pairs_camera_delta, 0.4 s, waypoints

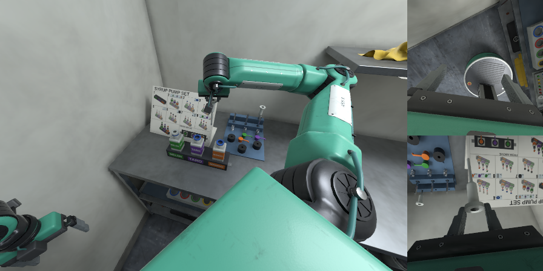R 39 -160 589, 3 10 99, -100 -4 3, 36. L -424 321 404, 0 72 70, 77 -44 46, 110. Base. Head -40 44. Camera 632, 0 -72 -70

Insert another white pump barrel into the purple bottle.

R: position x=-68 y=+47 z=-40 rotation rx=+0.0 ry=-1.5 rz=-1.0 grip=-5 | L: position x=-1 y=+0 z=+0 | base forward=+0 left=+0 turn_left=+0.0
